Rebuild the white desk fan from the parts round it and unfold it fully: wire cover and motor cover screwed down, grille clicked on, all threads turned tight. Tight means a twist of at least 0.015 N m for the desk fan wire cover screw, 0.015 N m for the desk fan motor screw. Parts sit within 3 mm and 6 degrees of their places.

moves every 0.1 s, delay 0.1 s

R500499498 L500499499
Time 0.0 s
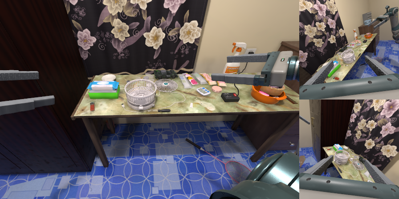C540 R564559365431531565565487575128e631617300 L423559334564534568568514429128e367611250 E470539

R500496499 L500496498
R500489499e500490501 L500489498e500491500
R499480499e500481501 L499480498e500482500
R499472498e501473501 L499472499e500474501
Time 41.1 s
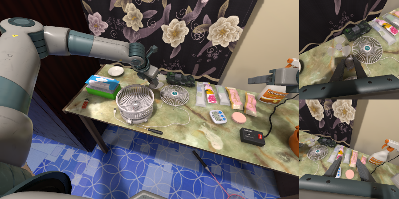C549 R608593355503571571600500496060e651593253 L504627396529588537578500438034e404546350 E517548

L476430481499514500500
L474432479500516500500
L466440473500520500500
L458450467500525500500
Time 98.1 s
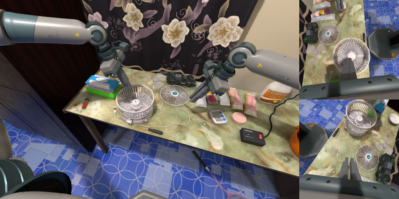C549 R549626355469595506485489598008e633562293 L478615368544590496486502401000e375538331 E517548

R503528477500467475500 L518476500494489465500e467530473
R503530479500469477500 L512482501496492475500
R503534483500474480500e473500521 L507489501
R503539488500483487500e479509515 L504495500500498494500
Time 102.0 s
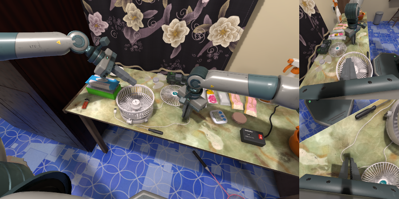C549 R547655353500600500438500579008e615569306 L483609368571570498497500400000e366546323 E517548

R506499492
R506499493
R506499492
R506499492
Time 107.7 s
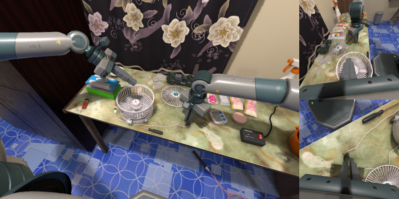C549 R549655347500600500438500579008e619569303 L483609368571570498497500400000e366546323 E517548

hold
hold
hold
hold
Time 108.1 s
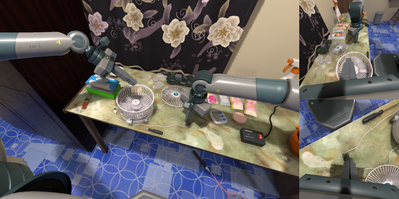C549 R549655347500600500438500579001e620569302 L483609368571570498497500400000e366546323 E517548

R500500499
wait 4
R500479499 L501499498500500500510
R500460500501501501500 L504499498501501501500
R498452506503508509500 L522501497505503503500
R496460512504515519500 L543502496511506505500
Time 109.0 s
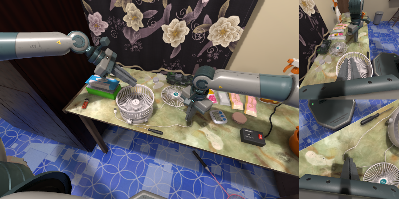C549 R549648347499600500439499579001e620566302 L484609368571571498497501400010e366546323 E517548

R494471518506522528500 L561504495515508507500
R494478522507525532500 L568504495517509508500e558476544
R494479524508526534500 L569504495518510508500e565472543
R494479525508526534500 L568503495518510508500
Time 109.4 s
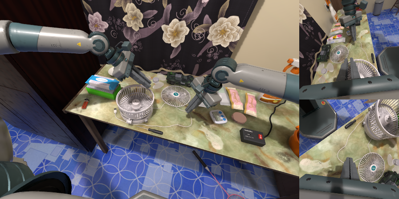C549 R547638353471595510462479590001e630567294 L502611367565576504487516402010e378541334 E517548

R494478525509526534500e529531459 L567504494518510508500
R495477525509527534500e525532460 L566504495518509507500
R497477526509527535500e520534461 L559511497515507506500
R498477525508525533500 L550517500510505504500
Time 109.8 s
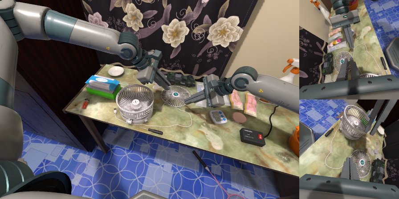C549 R544631362444577532502463593001e640576281 L524613366558580512474533409010e401532346 E517548

R499483517506518524500 L539525503506503502500
R499490509 L530529504
L518522504
L508512502
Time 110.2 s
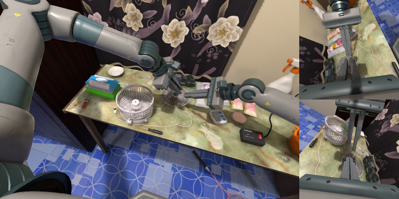C549 R544627368434558547529462588001e644585272 L537621367556581516470538413010e418535353 E517548

hold
L500500499
hold
hold
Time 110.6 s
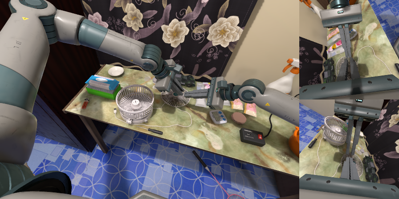C549 R544627368434558548530462587001e645586271 L539623368557581516470539413010e421537354 E517548

hold
R499499499
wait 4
L499499499
R498499499 L498499499
hold
hold
hold
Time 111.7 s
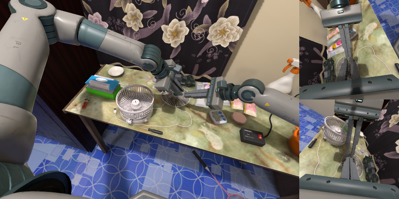C549 R544627368434558548530462587001e644586271 L538623368557581516470539413010e421538354 E517548

hold
R499499500 L502502500
L504504500
L504506501
L504505500
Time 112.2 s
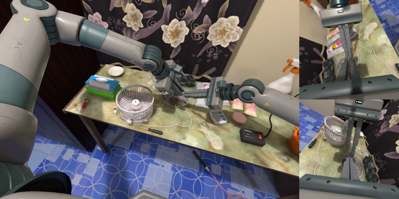C549 R544627368434558548530462587001e644586272 L539624368557581516470539413010e422539354 E517548

L503503500e505500501
L502502499
hold
hold
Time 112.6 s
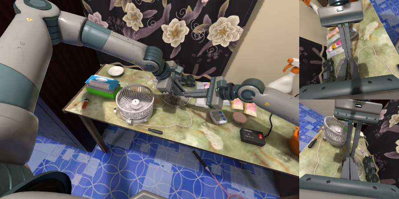C549 R544626368434558548530462587001e644585272 L540625369557581516470539413010e423538354 E517548

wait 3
L500499499500500500497
hold
R499499499500500500497
hold
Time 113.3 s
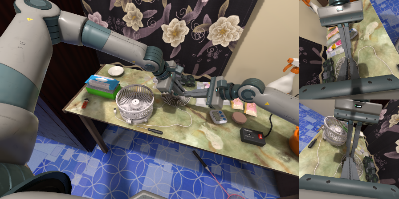C549 R544626368434558548530462587001e644585272 L540625369557581516470539413008e423538354 E517548

hold
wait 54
L500499499500500500504
hold
hold
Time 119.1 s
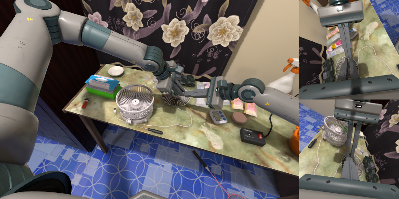C549 R544626368434558548530462587000e644585272 L540625369557581516470538413012e423538354 E517548

hold
hold
hold
hold
L499499499
hold
hold
R500499499
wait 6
L499498499
hold
hold
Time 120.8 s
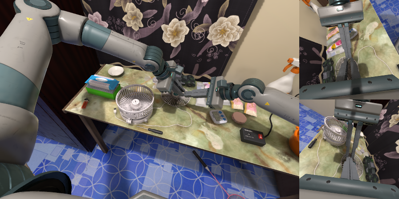C549 R544626368434558548530462588000e644585272 L540625369557581516470538413012e423538354 E517548

hold
hold
hold
hold
hold
hold
L500500498
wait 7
L500499499500500500497
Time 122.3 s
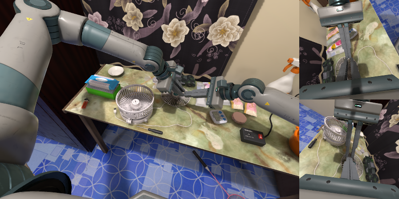C549 R544626368434558548530462588000e644585272 L540625368557581516470538413012e423538354 E517548

hold
L500499499500500500497
hold
hold
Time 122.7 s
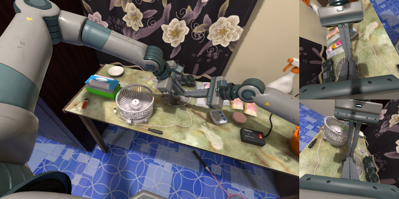C549 R544626368434558548530462588000e644585272 L540624368557581516470538413004e423538354 E517548

hold
hold
L499499499500500500509
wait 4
R499499499500500500512 L500499499500500500507
hold
hold
hold
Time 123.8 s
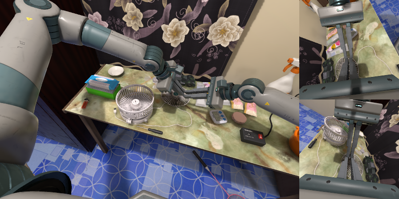C549 R544626368434558548530462588012e644585272 L540624368556581516470538413004e423538354 E517548

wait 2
R517498494498501500500 L482490497499499502500
R532495491495503501500 L463482496498499505500
R530481494487509503500 L444482497497498511500e468472487
R512465501478514504500 L434489498495497515500e470472486
R497453508472517505500 L429496500494496518500e473474486
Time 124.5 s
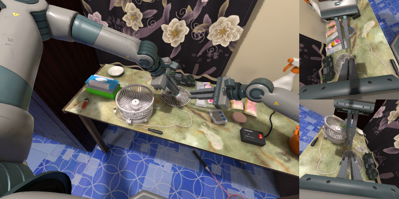C549 R551625366435560547533467588012e647583268 L531620368553584515469535412004e416533352 E517548

R491452511470518505500 L427500500493496519500
R492464508478513503500 L426501500493496520500
L426500499493495520500
L426498499493495520500e480488488
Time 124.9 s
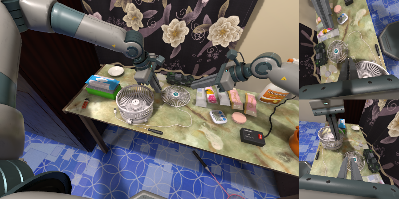C549 R550611369439570538551497586012e645571277 L508620368535593511467523408004e407526347 E517548

L427498499493495520500e482488488
L427499500493496520500e481497490
R500499499 L431503500493496519500e481507493
L447517500495497514500
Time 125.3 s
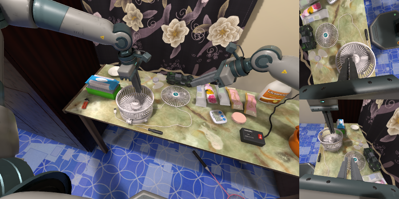C549 R549609369440571537553500585012e644570279 L484620368514599505469509405004e399523342 E517548

L467532500497498509500
L484545499
L495547499e506534511
L499534499500500501500e502530508
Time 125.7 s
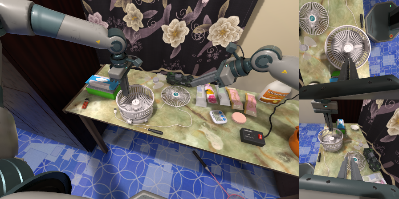C549 R550609369440571537553500585012e644570279 L471628368501600500471500404004e396529342 E517548

L500518499
hold
hold
hold
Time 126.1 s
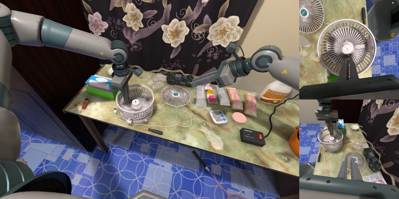C549 R549609369440571537553500585012e644570279 L470637368500600500471500404004e396536344 E517548

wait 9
R501499499
hold
hold
R500499499
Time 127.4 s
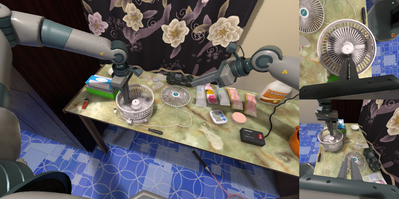C549 R550609369440571537553500585012e644570279 L470637368500600500471500404004e396536344 E517548

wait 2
L504500498
L508500498
L508503498
L506504498
L502505499
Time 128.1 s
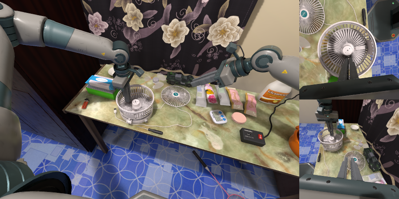C549 R550609369440571537553500585012e644570279 L472638368500600500471500404004e398537345 E517548

L500504499
hold
hold
hold
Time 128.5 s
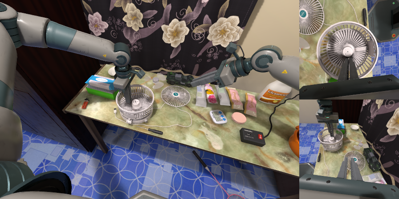C549 R550609369440571537553500585012e644570279 L473639368500600500471500404004e398537346 E517548

hold
L501501499
L501503499
L501504499
L500503499
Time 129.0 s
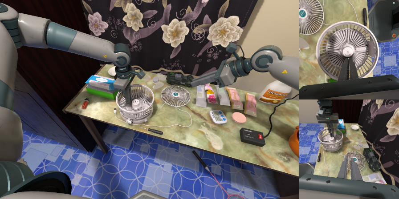C549 R550609369440571537553500585012e644570279 L473640368500600500471500404004e398538346 E517548

L500502499
L500502499
hold
L500501499
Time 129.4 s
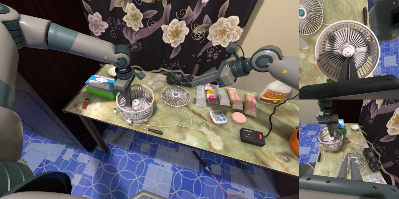C549 R550609369440571537553500585012e644570279 L473641368500600500471500404004e398538346 E517548

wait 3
L500498498
L499496498
L499495498
L500495499
L500497499
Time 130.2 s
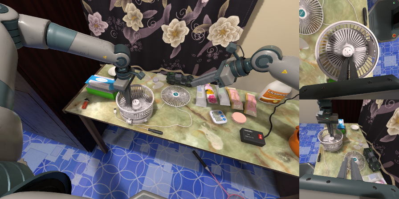C549 R550609369440571537553500585012e644570279 L473640368500600500471500404004e398538346 E517548

L500500499
L500502499
L500503499
L500503499
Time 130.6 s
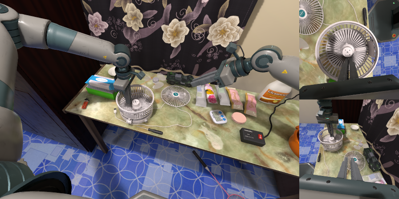C549 R550609369440571537553500585012e644570279 L473641368500600500471500404004e398538346 E517548

hold
L500501499
L500502499
hold
hold
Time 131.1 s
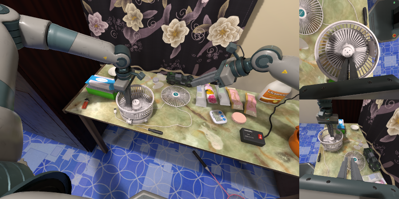C549 R550609369440571537553500585012e644570279 L473641368500600500471500404004e398539346 E517548

hold
L499499499
L499496500
L499495500
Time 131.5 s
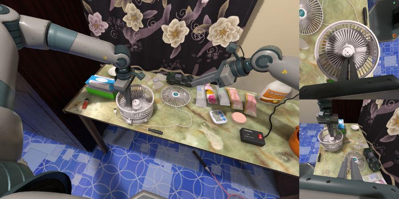C549 R550609369440571537553500585012e644570279 L473641368500600500471500404004e398539346 E517548

L500494499
L500497499
L500500499
L500502499
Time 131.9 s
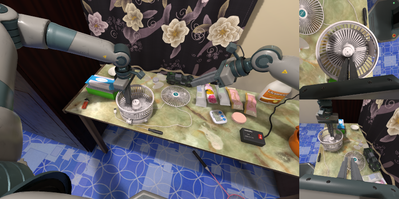C549 R550609369440571537553500585012e644570279 L473640368500600500471500404004e398538346 E517548

L500503499
L500503499
L500502499
L500501499
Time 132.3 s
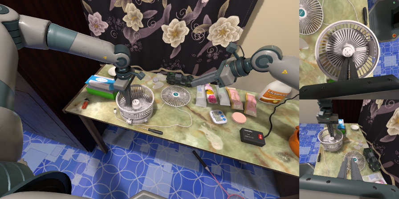C549 R550609369440571537553500585012e644570279 L473641368500600500471500404004e398539346 E517548

L500501499
hold
hold
hold
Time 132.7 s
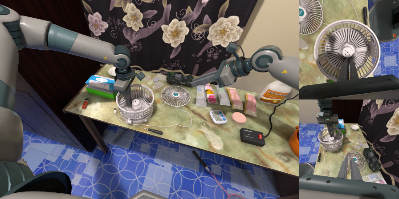C549 R550609369440571537553500585012e644570279 L473642368500600500471500404004e398539346 E517548

hold
hold
L500500499
hold
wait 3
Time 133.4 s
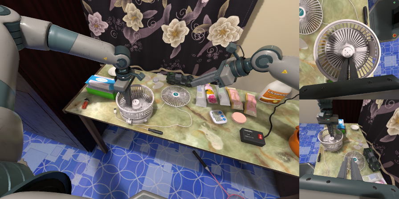C549 R550609369440571537553500585012e644570279 L473642368500600500471500404004e398539346 E517548

hold
L501499499
hold
hold
L501499499500500500510
L501499499500500500506
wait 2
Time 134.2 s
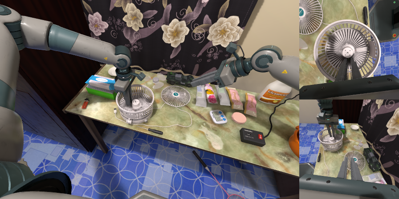C549 R550609369440571537553500585012e644570279 L473642368500600500471500404010e399539346 E517548

hold
hold
R523499492 L500474499500500500503e499486497
R546499484 L502450498500499500503e496473493
R566499478 L513434493500493500497e502465494
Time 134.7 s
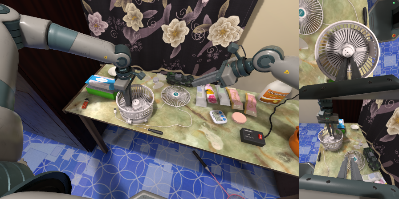C549 R553609368440571537552500585012e645570278 L473639368500600500471500404013e399538346 E517548

R572498475 L526437485500486500500e515465499
R573499476 L544452478500476500500e534469507
R573499477 L557469473500468500500e551473513
R572500477 L567482469500463500500
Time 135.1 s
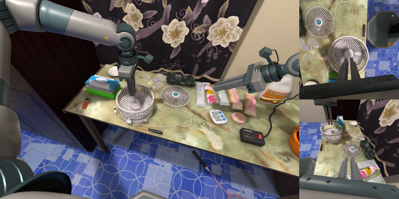C549 R576609362440571537553500585012e654570263 L482620364500600500488500401010e401527345 E517548

R568499478 L570491466500461500500
R549499484 L571498465500460500503e574487514
L571503465500459499500e577490510
R507499496 L570507465500459499497e580492506
